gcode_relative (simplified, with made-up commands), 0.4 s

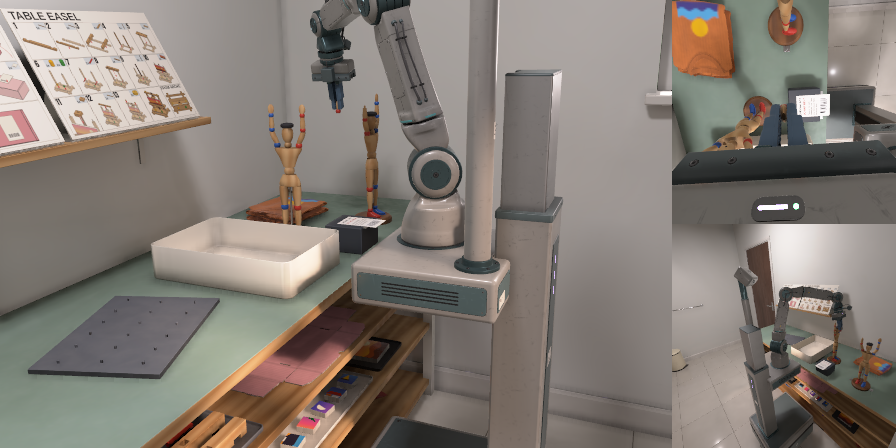R 427 -286 390, 0 -24 -97, -100 -2 0, 7. Base. Camera -361 1367 564, 42 -86 -27, -90 -43 -3

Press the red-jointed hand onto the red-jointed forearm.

G91 G1 X-8.0 Y-103.4 Z18.0 A0.3 B0.0 C-1.1 S0.1
